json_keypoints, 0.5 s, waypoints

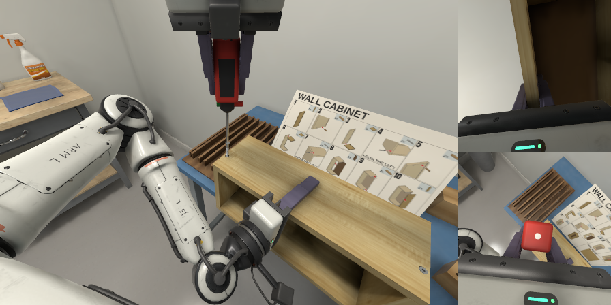R 464 140 366, 40 13 -91, 32 -95 0, 42. L 434 -60 182, 85 -52 0, 0 0 -100, 16. Base. Camera 149 27 502, 70 24 -68, 33 -94 0
{"right": {"points": [415.8, 124.3, 474.5, 454.1, 169.7, 365.7, 474.0, 111.3, 365.9]}, "left": {"points": [331.1, 2.4, 181.5, 433.5, -60.1, 163.6, 433.5, -60.2, 199.5]}, "base": [0.0, 0.0, 0.000]}

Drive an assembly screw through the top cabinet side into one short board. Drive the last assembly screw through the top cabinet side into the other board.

{"right": {"points": [415.6, 124.7, 468.4, 455.9, 165.1, 359.7, 472.2, 115.9, 359.9]}, "left": {"points": [330.7, 2.7, 181.8, 433.3, -59.6, 171.6, 433.4, -59.6, 191.6]}, "base": [0.0, -0.1, 0.000]}
